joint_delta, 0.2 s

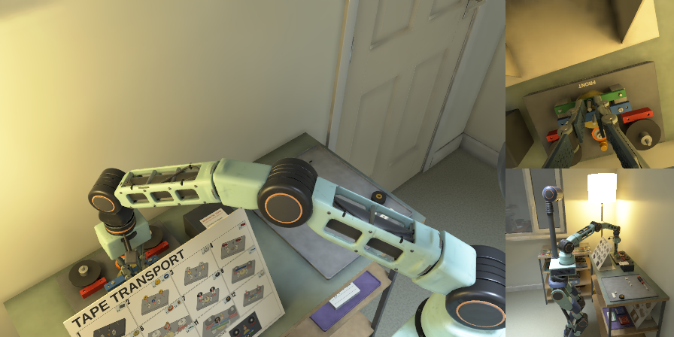R joints -31 65 9 44 -9 71 39, 598 380 106, 1 0 -100, 3 100 0, 17. Torso joints 374. Base. Camera -59 577 1056, 55 -46 -70, -65 -76 0

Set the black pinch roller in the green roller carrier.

R502487500502501511498500
